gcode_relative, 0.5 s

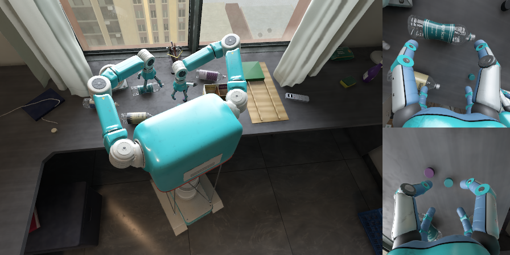R 385 -155 879, 0 -1 -100, -18 98 -1, 71, tips 0 -42 123, 43 0 123, 0 42 123, -42 0 123. L 512 -18 942, 16 -4 -99, 65 -75 13, 126, tips 0 71 123, 71 0 123, 0 -71 123, -71 0 123. Base. Camera -357 231 1930, 42 -27 -87, -49 -87 4

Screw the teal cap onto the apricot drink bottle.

T1 G91 G1 X-2.1 Y9.6 Z-40.3 A-0.2 B0.0 C1.3 S71.5
T2 G91 G1 X42.1 Y-23.9 Z-38.2 A1.2 B-1.9 C-5.2 S125.5
M100 (base) 0.0 -0.1 0.1
